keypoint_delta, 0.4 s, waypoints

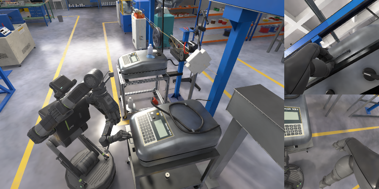R -176 583 568, -26 95 16, 81 31 -50, 96, tips 15 -12 123, 21 106 124, 4 106 125, -13 107 122, -28 104 102. L -107 1063 760, 94 32 10, -32 95 -4, 0, tips 16 -57 118, 20 -61 125, 5 -47 120, -10 -43 56, -22 -42 51. Camera 1710, -1 62 78, 100 1 0

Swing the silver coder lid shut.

R499499502 L499516500499501500499501500t504478485i500522491m500506496r500500500l500500500
